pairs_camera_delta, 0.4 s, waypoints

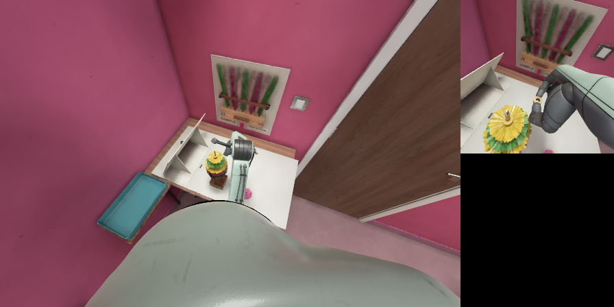R -11 -24 780, -36 40 84, 38 -76 52, 6, tips 22 38 128, 24 71 131, 8 54 76, -14 51 67. Base. Head -14 55. Camera 973, 0 -57 -82

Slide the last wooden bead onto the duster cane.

position x=-57 y=+5 z=-41 rotation rx=-0.2 ry=-3.0 rz=-4.1 grip=-6 thumb thumb_x=+0 thumb_y=+4 thumb_z=-2 index index_x=+0 index_y=-6 index_z=-3 middle middle_x=+0 middle_y=+0 middle_z=+1 ring ring_x=+0 ring_y=+0 ring_z=+1 | base forward=+0 left=+0 turn_left=+0.0 | head pan=-0.1 tilt=+0.0
